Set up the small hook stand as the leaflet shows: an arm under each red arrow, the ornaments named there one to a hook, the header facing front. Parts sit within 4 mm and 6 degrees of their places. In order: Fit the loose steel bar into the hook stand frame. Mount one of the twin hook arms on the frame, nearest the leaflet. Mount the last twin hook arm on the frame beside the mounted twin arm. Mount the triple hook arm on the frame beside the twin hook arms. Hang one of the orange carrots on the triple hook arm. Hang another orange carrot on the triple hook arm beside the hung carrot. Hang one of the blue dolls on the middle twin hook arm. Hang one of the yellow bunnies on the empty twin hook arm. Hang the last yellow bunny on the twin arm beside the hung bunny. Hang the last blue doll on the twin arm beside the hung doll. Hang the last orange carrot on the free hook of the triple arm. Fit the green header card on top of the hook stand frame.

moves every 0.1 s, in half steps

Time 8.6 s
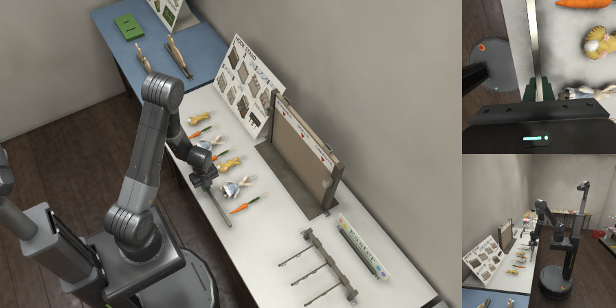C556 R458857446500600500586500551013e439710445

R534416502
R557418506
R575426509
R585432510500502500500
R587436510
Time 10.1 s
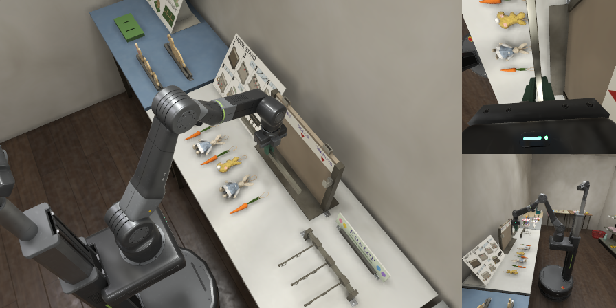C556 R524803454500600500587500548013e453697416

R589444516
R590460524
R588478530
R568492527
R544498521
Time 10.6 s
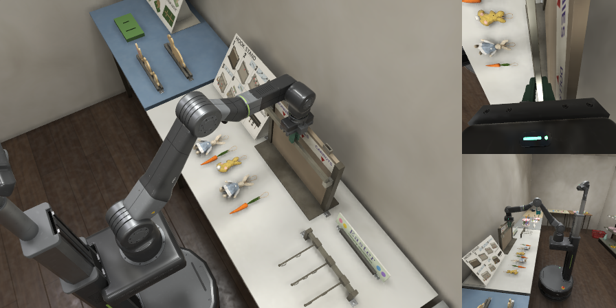C556 R546796460500600499587501548013e466708421

R521498513
R508498505
R502498500
hold
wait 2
R498510500500500500506
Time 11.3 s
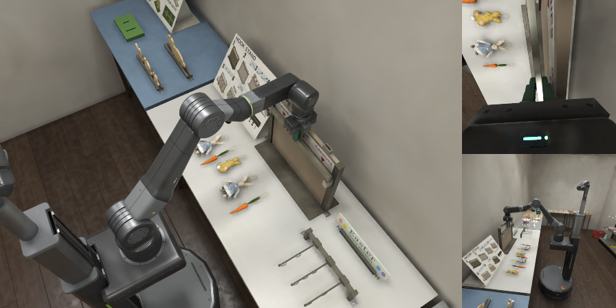C556 R549796462500600500588500548013e468711422

R498524500
R498528498502500500500
R498524498504500496500
R500522498507502487506
R500514498513502479500
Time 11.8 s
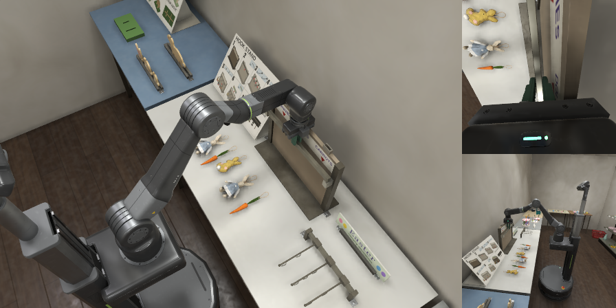C556 R548802462502600501587498549013e468711422

R500512498514502473500
R500508498514502473506
R500504498511502479506
R500502498507500487510
R500500498504500494507
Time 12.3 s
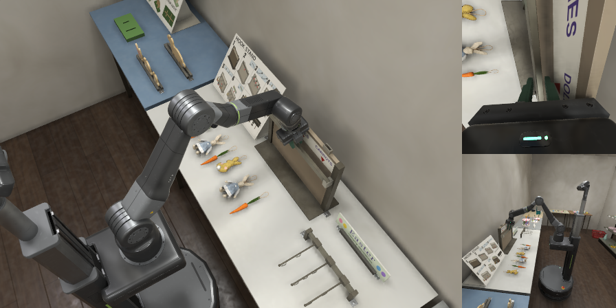C556 R549805462523596513584474547024e462704419

hold
hold
hold
hold
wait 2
R489474483502506500508
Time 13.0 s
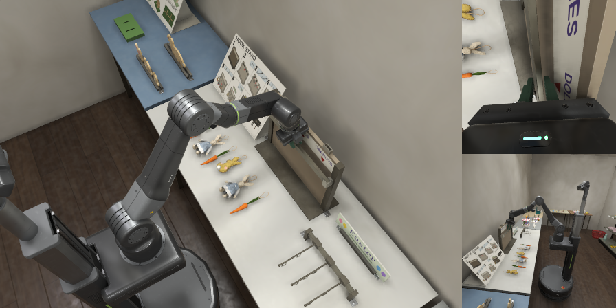C556 R548805461524596513585473546022e462704419

R483456463504512502500
R484470441508522503500
R489504425510532503500
R492522418510536505500
R494524418510538505500
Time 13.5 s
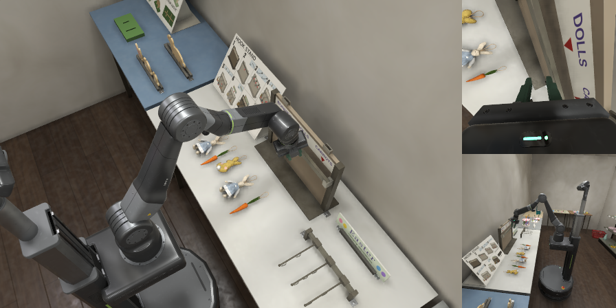C556 R545803444525596515594473520030e458697409

R496524420510538505500
R498526420510536505500
R500528422510536503500
R503528424510538503500
R503528424510538505500
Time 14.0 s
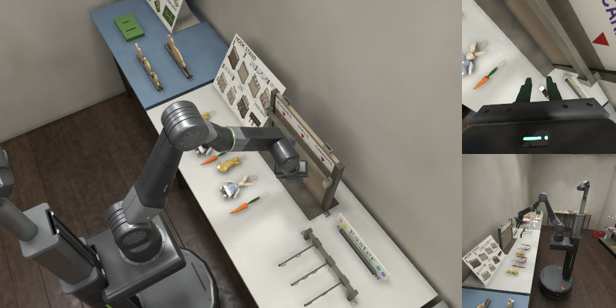C556 R546811423526595516596477483030e460695401

R505530423510536505500
R507532425510536505500
R507530425510536503500
R507530425510536503500
R507532427510538505500
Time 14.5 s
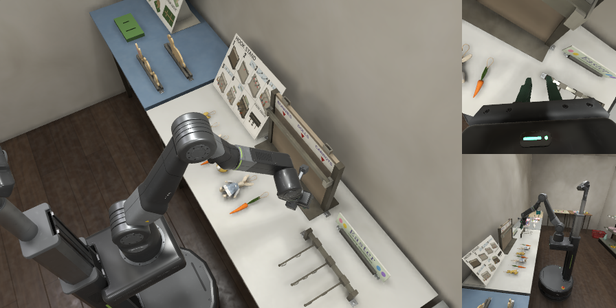C556 R548820402527595517585484450030e466697392

R509534429510538505500
R513534429510536503500
R513534429510536503500
R515534431510536503500
R517536435510536505500
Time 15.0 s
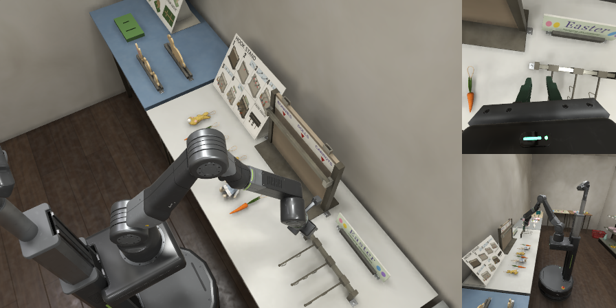C556 R552829383529594517563494422030e474702383

R518534441510534505500
R513526455508526501500
R506518470504516502500
R503508486502508500500
R502502494
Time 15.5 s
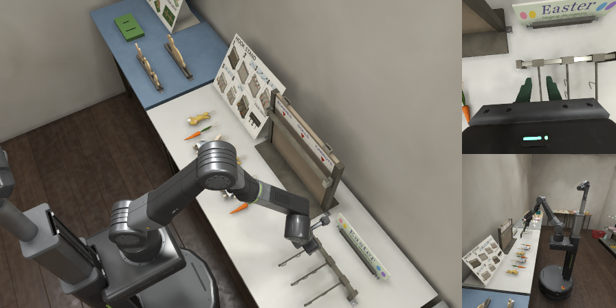C556 R555835374530594517548500412030e480707378

R498498498500502500500
hold
hold
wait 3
R496498504
hold
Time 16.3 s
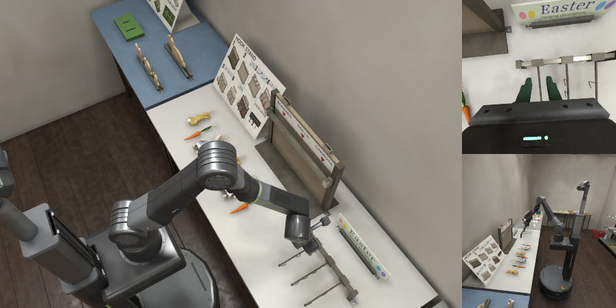C556 R555835374530594517548500412030e480707378

hold
hold
R500520504
R504544506500498500500
R509560507
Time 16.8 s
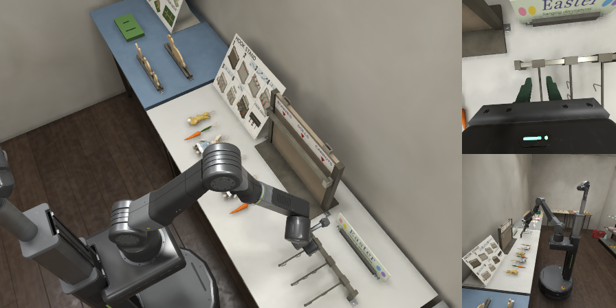C556 R556842375530594517548500413030e483710378

R507562508
R505554508
R504540506
R502520502
hold
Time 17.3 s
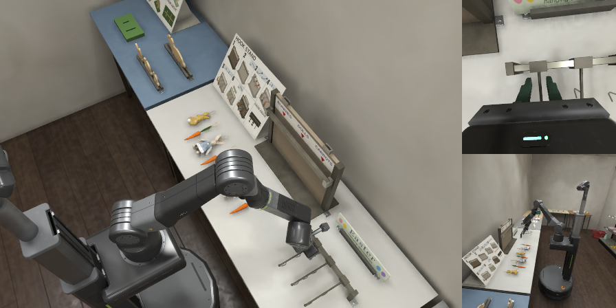C556 R558853376530594517548500412030e491719379

hold
R496498500500500500470
hold
hold
hold
R498498502
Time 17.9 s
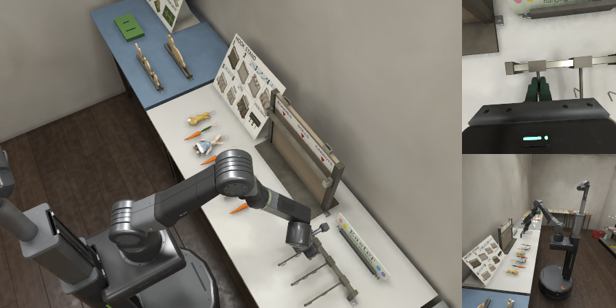C556 R557853376530594517548500412005e491719379

hold
hold
hold
R498468500
R496438506
R490424527498500500500
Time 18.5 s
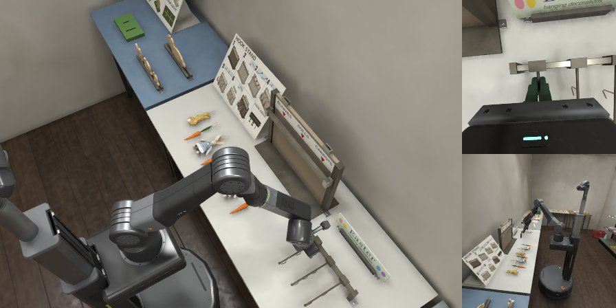C556 R557847376529594517548500413005e487715379

R484428551498500502500
R477436576496500506500
R470446590497500508500
R469450598495500508500
R467450599495500508500
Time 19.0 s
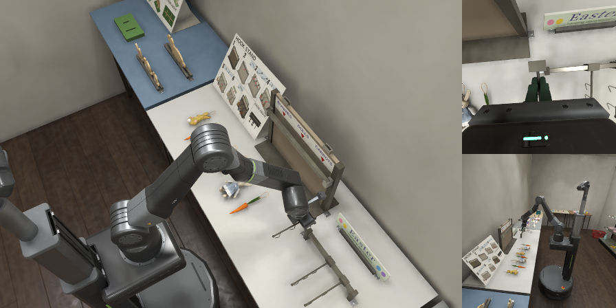C556 R551830397524596513548500412005e475704391

R467452599497500508500
R467452597497500508500
R469452596497498508500
R469450596497498508500
R469452598497500508500
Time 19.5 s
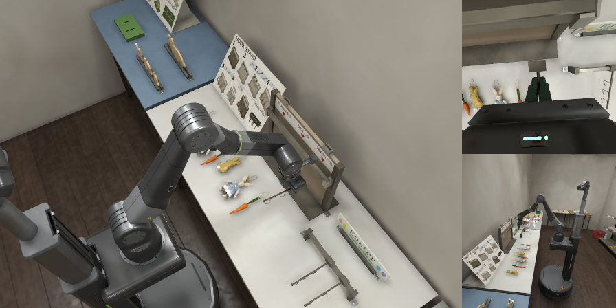C556 R544819421517598510549500413005e465699403

R467452599497500508500
R467452597497500508500
R469452594497500508500
R469452596497500508500
R469452596497500508500
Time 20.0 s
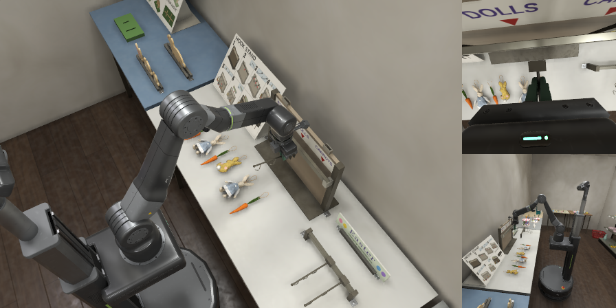C556 R535805450509599505548500412005e457698414

R469452596497500508500
R471456598497500508500
R477468602496500506500
R483482599498500504500
R490494581
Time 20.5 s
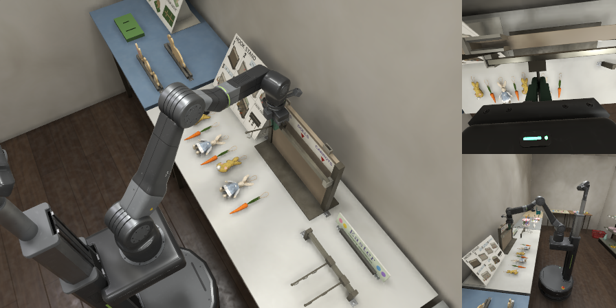C556 R528795478503600501548500412005e455704427

R494500555
R498502530
R501500512
R500500502
hold
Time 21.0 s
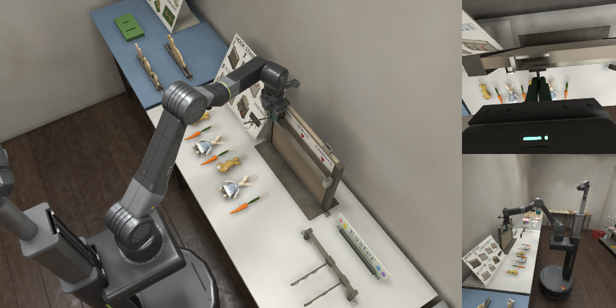C556 R528796486503600502548500412005e456708432

hold
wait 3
R500496494
hold
R500498496500500502500
hold
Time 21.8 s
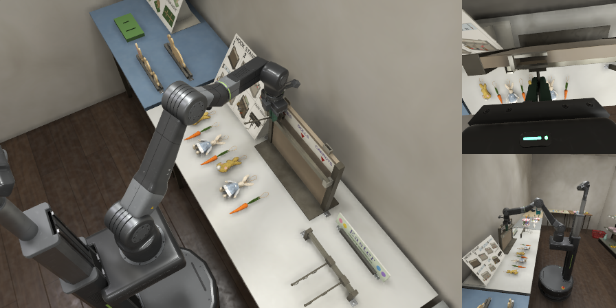C556 R528796486502600502548500412005e456708432

R500498498500500500500
R500498498
R498506498
R498514498
R498516498502500498500
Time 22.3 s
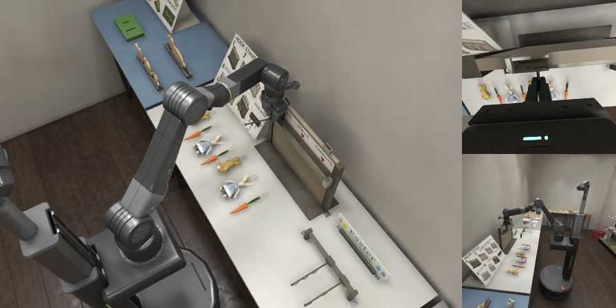C556 R528798486502600502548500412005e456709432

R496512498
R494508496
R494504494
R494504494502500498500
R494504494504500494500
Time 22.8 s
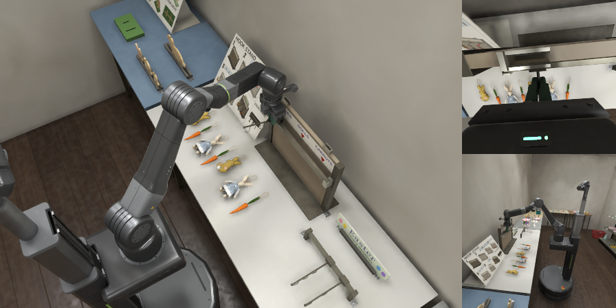C556 R527801486504600503548501412005e456708432

R494506494505500488500
R496508496507500485500
R496508498509500485500
R498510496509500483500
R498512496509500483500
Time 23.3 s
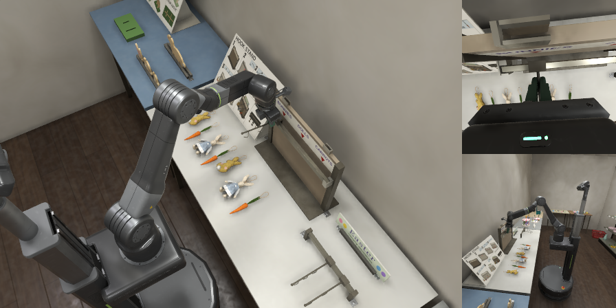C556 R526804485519598510548500412005e451703429

R500512498507500487500
R500514498507500487500
R500514498507500487500
R498510498505500490500
R498508498506500494500
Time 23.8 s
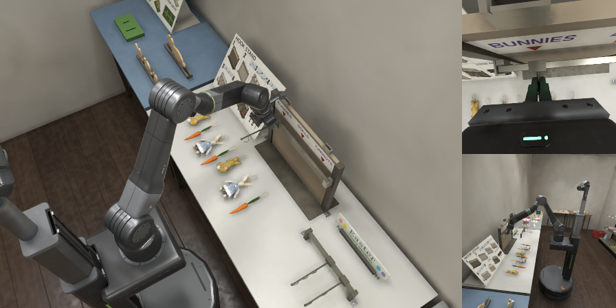C556 R526807485529594516548500412005e449701428

R498504498504500496500
R500502498
hold
R500500498500500500500
hold
hold
R498500498500500500523
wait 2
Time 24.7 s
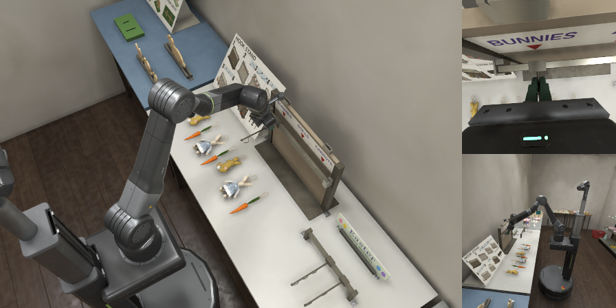C556 R526808485531594517548500413005e448701428

hold
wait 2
R500498498
hold
R494482494
R485454487
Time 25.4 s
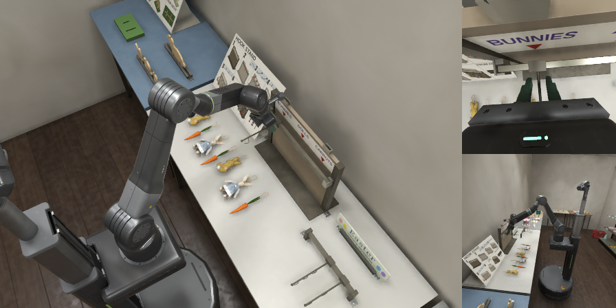C556 R526807485531594517548500413028e448700427

R487446465500500500503
R505468433
R524496408
R533514399
R535522397
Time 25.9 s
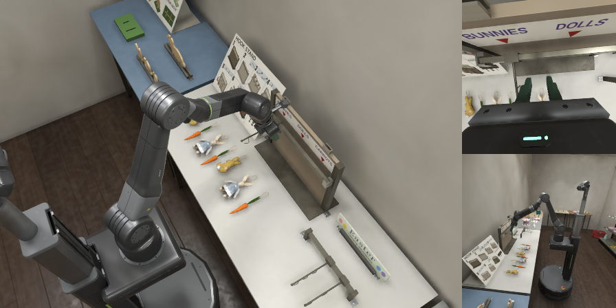C556 R529802467530594517549501413031e447694416

R535524399
R535524399
R535524399
R535524399
R533524399
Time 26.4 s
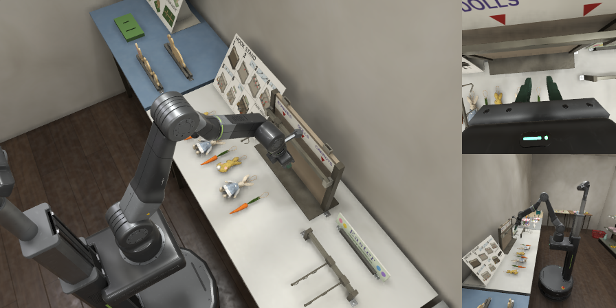C556 R539809440530594518549501413031e454693406

R533524399
R535524399
R535526399
R535526399
R533524399
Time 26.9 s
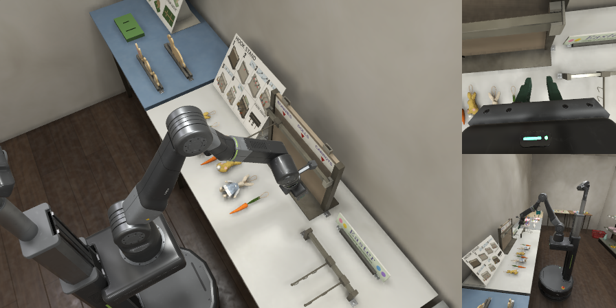C556 R548816413530594518549501413031e464696396

R533524399
R533524401
R535524401
R533524401
R533524399498500500500
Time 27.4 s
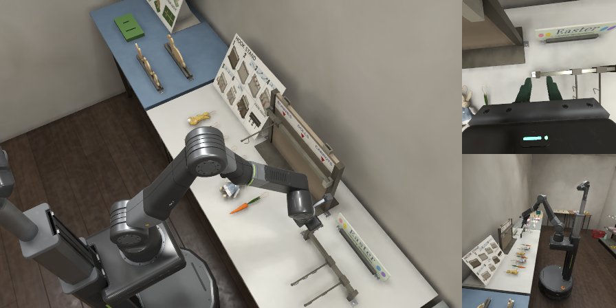C556 R558823386530594518549501413031e474702383

R535522399
R535524401
R533524401
R533524401
R533522403
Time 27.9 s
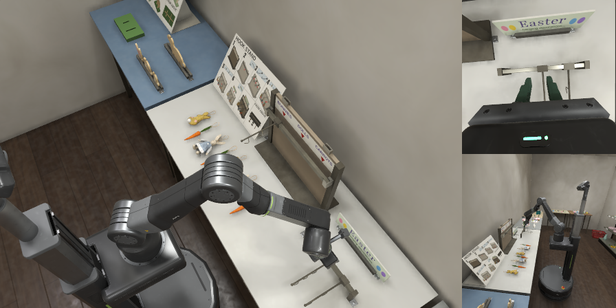C556 R567829361530594517549501413031e484712369

R532522408
R525518422
R518512445
R510506467
R503502486
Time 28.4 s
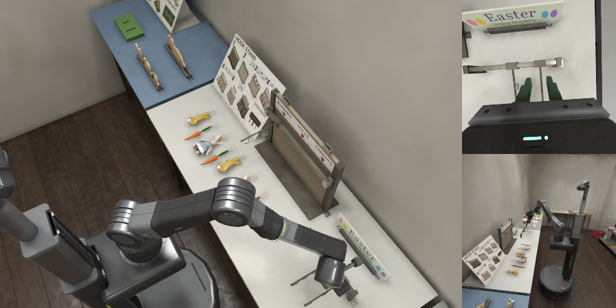C556 R574835340530594517549500413031e490720358

R500500496
hold
hold
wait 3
R496496504
hold
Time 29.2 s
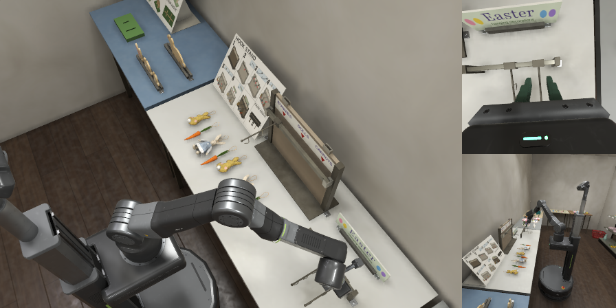C556 R575835339530594517549500413031e490720358

R496498504
hold
hold
R500520502
R502544504
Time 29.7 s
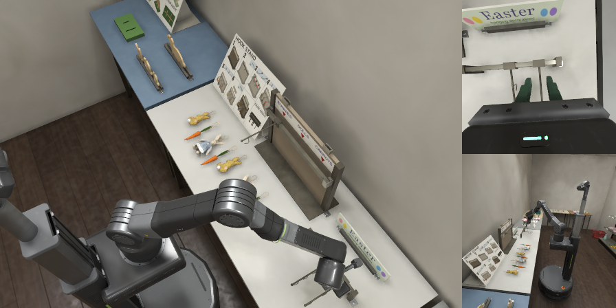C556 R575838340530594517549500413031e491721358

R506560504
R506562504
R504554504
R504540504
R502520504
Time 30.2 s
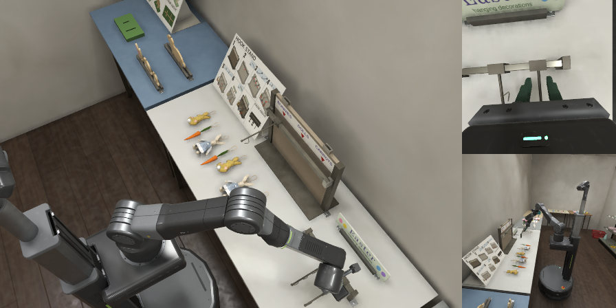C556 R577853341530594517549500413031e497731358

hold
hold
R496498498498500500469
hold
R498498500500500500500
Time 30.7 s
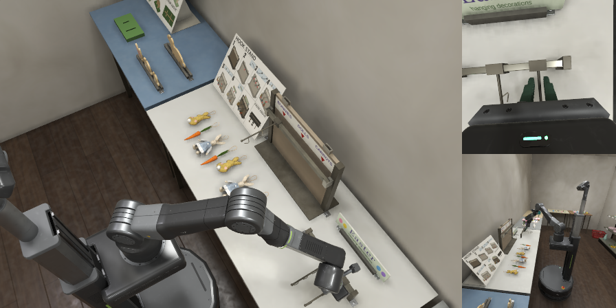C556 R577853341530594516549500413008e498732358

R498498502
hold
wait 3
R498468502
R496440506
R492424525498500500500
